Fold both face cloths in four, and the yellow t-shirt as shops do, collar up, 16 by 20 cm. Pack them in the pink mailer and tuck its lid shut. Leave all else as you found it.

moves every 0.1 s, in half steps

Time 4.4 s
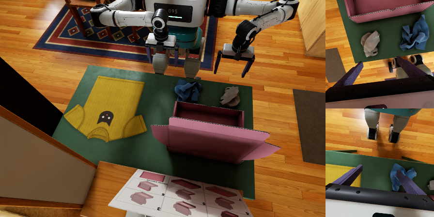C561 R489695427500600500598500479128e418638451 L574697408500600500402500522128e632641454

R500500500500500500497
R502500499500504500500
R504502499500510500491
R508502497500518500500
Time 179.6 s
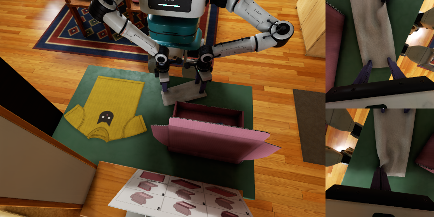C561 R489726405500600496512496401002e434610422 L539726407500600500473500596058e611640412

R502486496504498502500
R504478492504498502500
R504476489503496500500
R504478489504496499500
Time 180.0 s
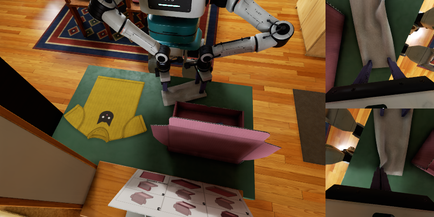C561 R490721404500600499515499401002e433609422 L539726407500600500473500596058e611639412

R504478486504496499500
R503480485503496500500
R504480479501496502500
R503482475500496500500
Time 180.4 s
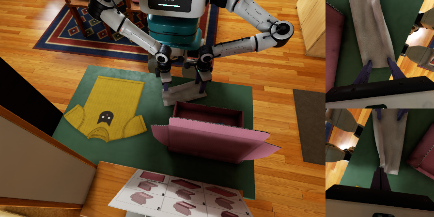C561 R491717400500600501518501402002e432609423 L539726407500600500473500596058e611639412

R502484473498496501500
R501488476498496501500
R499496480500496500500
R496504485
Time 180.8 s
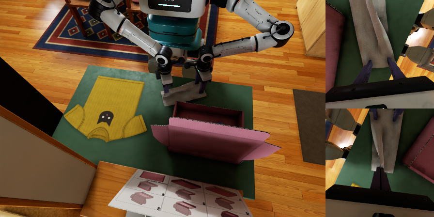C561 R492715395500600501520501402002e433609422 L539726407500600500473500596058e611639412

R490516490
R486526496
R487528500498498501500
R488524504
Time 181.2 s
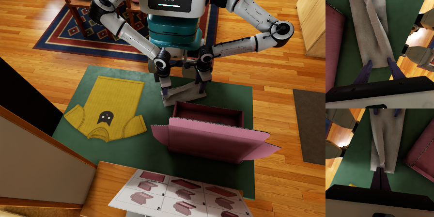C561 R490720395500600500521500402002e432612422 L539726407500600500473500596058e612639412

R489522509
R492518512500498500500
R494514512
R495508509
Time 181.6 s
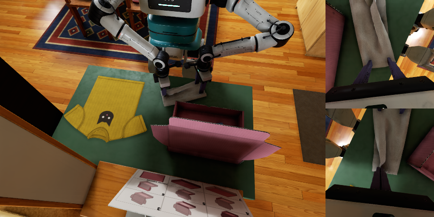C561 R488723397500600500522500403002e431613422 L539726407500600500473500596058e612639412

hold
R498502501
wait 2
R500494500501502502500 L506494501500502503500
R503484500501504502500 L510482500499504506500
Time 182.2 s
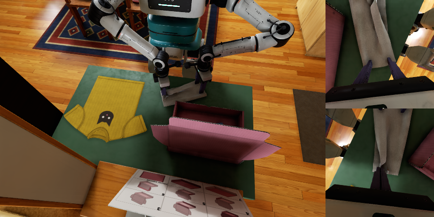C561 R488723398500600500522501402002e431613422 L539725407499600500473500596058e613639412

R510472503500506500500 L512464496497506510500
R511464507500508500500e505470506 L515450493496508514500
R512458506499510498500 L521450491496512518500
R514456502500508497500 L527456489497512522497
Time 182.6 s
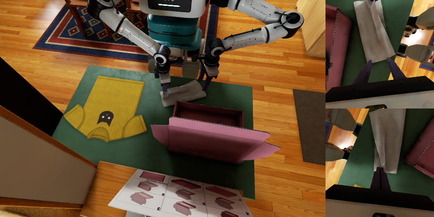C561 R490716398500600500517500401002e432607423 L542717406491600498478500598058e623634422

R514456502502508496500 L530460486497512522500
R514454502502508496500 L533462484497512522500
R515454503500508497500 L535466483499512524500
R517454502500508497500 L534468481497512525496
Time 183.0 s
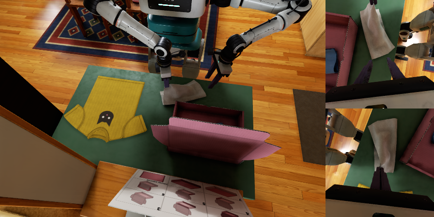C561 R493705399503600500510500400002e430602425 L550708403471596498489498599055e634631441

R517452502502508496500 L531472481496512524500
R516450500502508496500 L528472480497512522500
R514450499499508496500 L522472483499512524500
R516448500499508496500 L513474484499512524500
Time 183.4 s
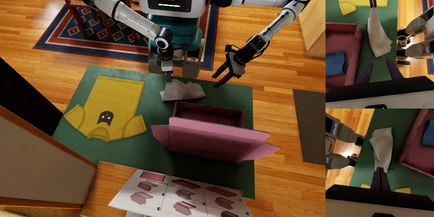C561 R497694399506600500504500400002e429598427 L556701399454589500498499600051e638629453

R516446500502508496500 L509476485500512523500
R517444499502508496500e503474513 L505478483502510522500
R517442499500508497500 L504478482502510522500
R518440501499510496500 L502478483502510522500
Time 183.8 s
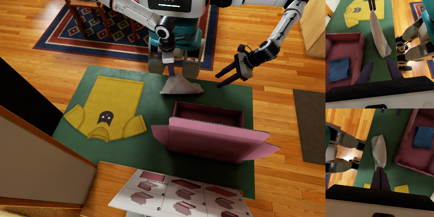C561 R500682399509600500498500400002e430592430 L557696395439579505507499600051e638630454

R517440499499510496500 L502480483502510522500
R516438498499510496500 L501482482502510522500
R514438499502508496500 L499484483500510523500
R512438498502508496500 L499484486502510522500
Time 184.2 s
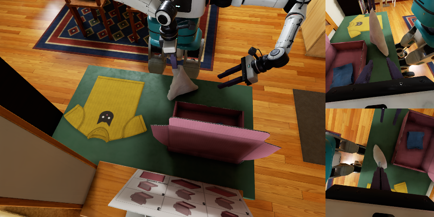C561 R504668399512599499491500400002e430587433 L557691392427568511515500599051e637630451

R510440500499508496500 L498486488502506519500
R509440498499508496500 L494488492502504516500
R509438498499506496500e504476518 L492490496503504513500
R508438497499506496500 L486490496502502512500
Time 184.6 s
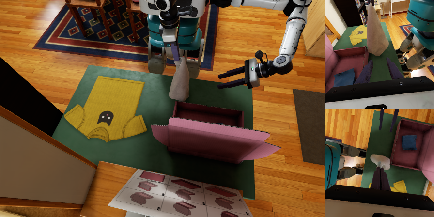C561 R506656399515599498486500401002e430583436 L557689390421559515519500598051e636631447

R506440498499506496500 L482490496502502512500
R504440499499506496500 L479492499502502512500
R504442499499506496500 L477494500503502510500
R504450499500506497500 L480496501503502510500
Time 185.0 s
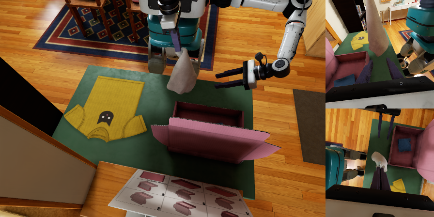C561 R507641398518598496481500402002e430579439 L552687389416551518521500598051e635631444

R502464499500504497500 L486496501
R500478500 L490498500501500504500
R500488500
hold
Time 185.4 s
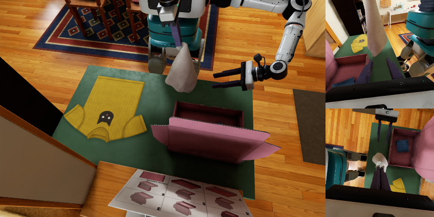C561 R507635398520598496479500402002e431578440 L549686389414547519521500598051e635632443

hold
hold
hold
hold
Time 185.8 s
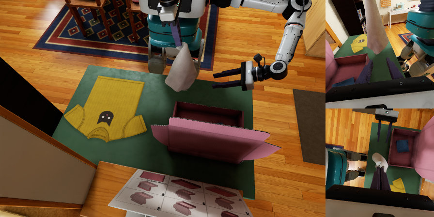C561 R507635398520598496479500402002e431578440 L550686389414547519521500598051e635632443

hold
hold
hold
hold
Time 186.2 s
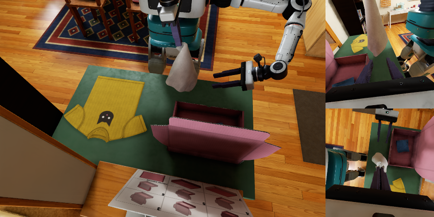C561 R507635398520598496479500402002e431578440 L550686389414547519521500598051e635632443

hold
hold
hold
hold
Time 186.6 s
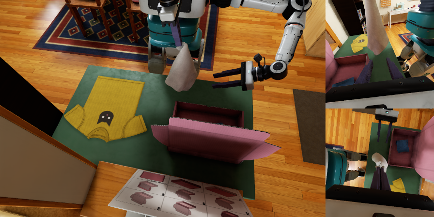C561 R507636398520598496479500402002e431578440 L550686389414547519521500598051e635632443

hold
hold
hold
hold
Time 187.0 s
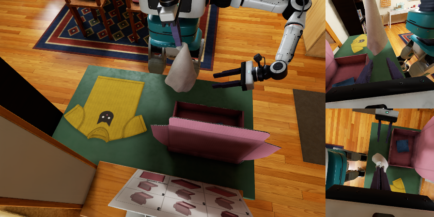C561 R507635398520598496479500402002e431578440 L550686389414547519521500598051e635632443

hold
hold
hold
hold
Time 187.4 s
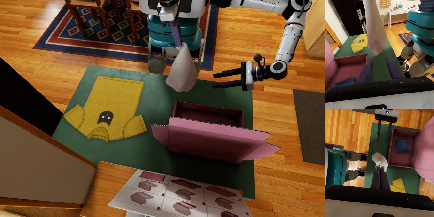C561 R507635398520598496479500402002e431578440 L550686389414547519521500598051e635632443

hold
hold
hold
R500500500500508500500
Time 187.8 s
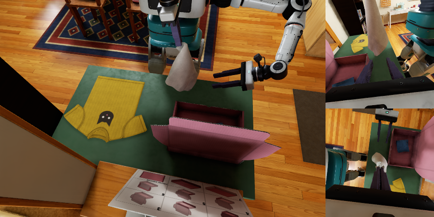C561 R507635398520598496479500402002e431578440 L550686389414547519521500598051e635632443

R500500500500514500500
R501500502501522502500
R503498500501530502500
R502498499501532502500e512482516
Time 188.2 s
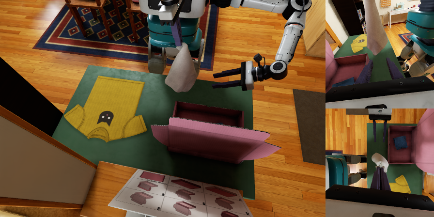C561 R508635398518598494463501407002e432576442 L550686389414547519521500598051e635632443

R502500499501532502500
R503500500503532500500
R501498502503534500500
R500498500502534503500
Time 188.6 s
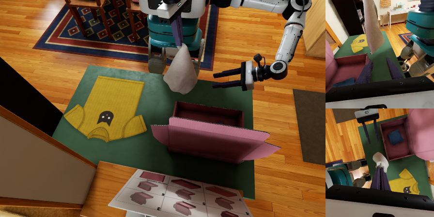C561 R508635398515598491442502419002e434572445 L550686389414547519521500598051e635632443

R502498499502532503500
R502498499501532502500
R500500500501532502500
R500500500501532502500
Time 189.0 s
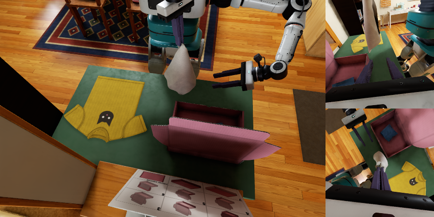C561 R508635398511599490423502436002e438570447 L550686389414547519521500598051e635632443

R503498500501534502500
R503498500502534503500e523486513
R500500500504532502500
R500500500503532500500
